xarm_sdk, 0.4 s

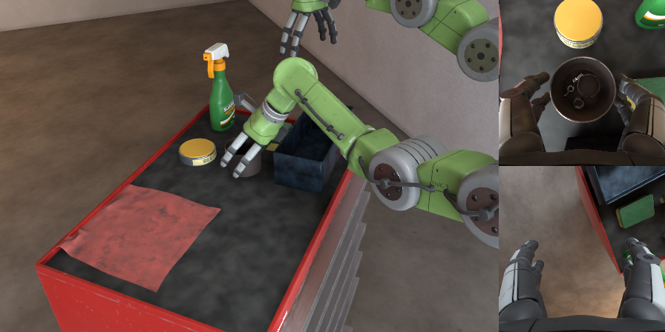R 623 -452 1155, 0 0 -100, 42 91 0, 126, tips 18 -74 147, 18 74 147, -18 74 147, -18 -74 147. L 672 -145 996, 51 -6 -86, -10 -99 0, 97, tips 18 56 147, 18 -57 147, -18 -57 147, -18 57 147. Camera 257 683 1606, 36 -74 -57, -91 -41 -4
right.set_servo_cartesian([622.6, -451.8, 1154.9, 180.0, 0.0, 155.0])
right.set_gripper_position(850)
right.move_thumb(18.4, -73.8, 146.7)
right.move_index(18.4, 73.7, 146.7)
right.move_middle(-18.4, 73.7, 146.7)
right.move_ring(-18.4, -73.7, 146.7)
left.set_servo_cartesian([671.6, -145.4, 996.0, 179.7, -30.9, -5.8])
left.set_gripper_position(655)
left.move_thumb(18.4, 56.5, 146.6)
left.move_index(18.4, -56.7, 146.8)
left.move_middle(-18.4, -57.2, 146.8)
left.move_ring(-18.4, 56.8, 146.7)

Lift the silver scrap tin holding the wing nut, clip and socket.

right.set_servo_cartesian([622.6, -451.8, 1155.0, 180.0, 0.0, 155.0])
left.set_servo_cartesian([671.7, -145.4, 996.2, 179.8, -30.9, -5.8])
left.set_gripper_position(561)
left.move_thumb(18.4, 49.6, 146.6)
left.move_index(18.4, -50.0, 146.4)
left.move_middle(-18.4, -49.3, 146.4)
left.move_ring(-18.4, 49.7, 146.7)
